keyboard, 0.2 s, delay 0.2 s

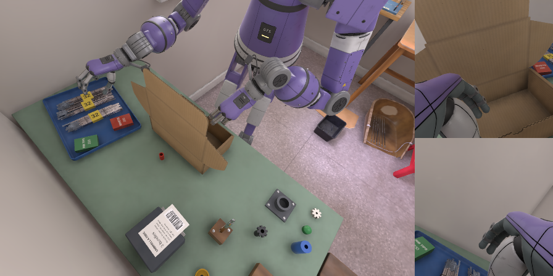R -336 562 517, -44 85 -29, -71 -53 -47, 51, tips 15 14 124, 24 80 125, 6 80 125, -10 40 66. L 96 546 434, -28 93 25, 66 0 75, 42, tips 15 -18 125, 24 -76 125, 7 -75 125, -10 -40 66. Base. Camera 686, 9 85 52, 99 -11 0

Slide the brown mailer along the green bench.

L> a1 f12 w3 x8 thumb -1 -7 1 index 0 4 0 middle 0 4 0
